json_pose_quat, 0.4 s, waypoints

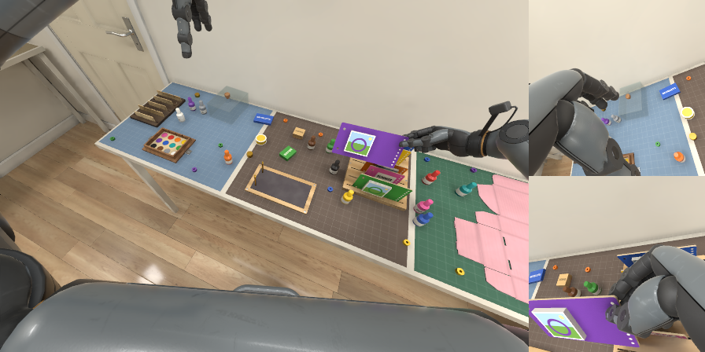R 551 -373 216, 8 86 -50, 86 -31 -41, 0, tips 17 42 122, 24 55 124, 6 54 124, -14 42 57. L 553 170 475, 0 0 -100, -100 0 0, 96, tips 17 13 122, 29 -106 123, 6 -107 125, -18 -107 121. Base. Head 4 56. Camera 121 5 642, 56 4 -83, 7 -100 0
{"right": {"position": [0.551, -0.373, 0.216], "rotation": [0.416, -0.762, -0.412, -0.276], "gripper": 0.000, "thumb": [0.017, 0.042, 0.122], "index": [0.024, 0.055, 0.124], "middle": [0.006, 0.054, 0.124], "ring": [-0.014, 0.042, 0.057]}, "left": {"position": [0.553, 0.170, 0.475], "rotation": [0.000, -0.707, 0.707, 0.000], "gripper": 0.096, "thumb": [0.017, 0.013, 0.122], "index": [0.029, -0.106, 0.123], "middle": [0.006, -0.107, 0.125], "ring": [-0.018, -0.107, 0.121]}, "base": [0.000, 0.000, 0.000], "head": [0.068, 0.977]}

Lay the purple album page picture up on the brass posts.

{"right": {"position": [0.530, -0.257, 0.215], "rotation": [0.561, -0.775, -0.266, -0.117], "thumb": [0.022, 0.071, 0.107], "index": [0.023, 0.038, 0.117], "middle": [0.006, 0.039, 0.116], "ring": [-0.013, 0.042, 0.057]}, "left": {"position": [0.553, 0.169, 0.475]}}
